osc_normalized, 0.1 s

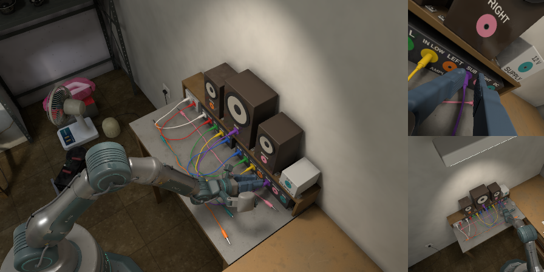R 812 35 82, 95 1 -30, 14 -90 42, 21. Base. Camera 456 -517 1167, 16 60 -78, 95 -30 -3

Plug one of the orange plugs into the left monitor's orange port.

[-0.077, -0.030, 0.047, 0.028, 0.003, -0.125, -0.05, 0.000, 0.000, 0.000]
